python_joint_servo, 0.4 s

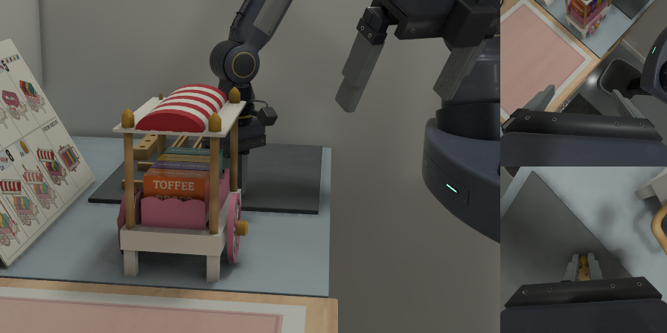R joints 0 52 -5 99 -29 32 -109, 475 -206 25, -1 1 -100, 76 66 0, 16. L joints 37 2 -3 97 12 74 -107, 356 404 315, 22 -41 -89, -88 -47 0, 110. Torso joints 566. Base. Camera 546 1111 444, -7 -96 -28, -100 7 2
right.servo_j([0.003, 0.900, -0.095, 1.731, -0.508, 0.561, -1.907])
right.gripper.move(0.016)
left.servo_j([0.649, 0.042, -0.057, 1.698, 0.218, 1.290, -1.875])
left.gripper.move(0.110)
torso.move(0.566)
base.move(0.000, 0.000, 0.000)

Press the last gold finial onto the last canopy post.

right.servo_j([-0.004, 0.849, -0.081, 1.741, -0.497, 0.608, -1.911])
right.gripper.move(0.000)
